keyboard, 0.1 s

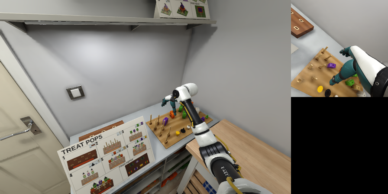R 162 483 577, 0 100 0, -57 0 82, 96, tips 15 -12 123, 21 106 124, 4 106 125, -13 107 122, -28 104 102. Base. Head -23 33. Camera 709, 0 55 83, 100 0 0

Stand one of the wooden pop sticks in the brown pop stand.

> index -1 0 0 middle 0 -6 0 ring 0 -3 0
